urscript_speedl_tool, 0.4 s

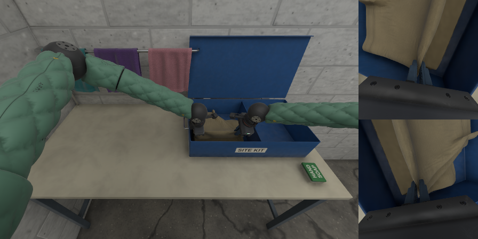R 319 636 566, -14 95 29, 4 -29 96, 8. L 107 637 567, 13 95 29, 4 29 -96, 8. Base. Head 0 43. Camera 739, 0 69 73, 100 0 0

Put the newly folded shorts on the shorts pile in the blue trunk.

speedl(in_tool([-0.005, -0.057, 0.020, 0.05, 0.00, 0.01]), a=5) # right
rq_move(237) # right
speedl(in_tool([-0.004, 0.058, 0.019, -0.06, 0.00, 0.00]), a=5) # left
rq_move(245) # left
set_base([0.000, 0.000, 0.000])
set_head([0.00, 0.00])
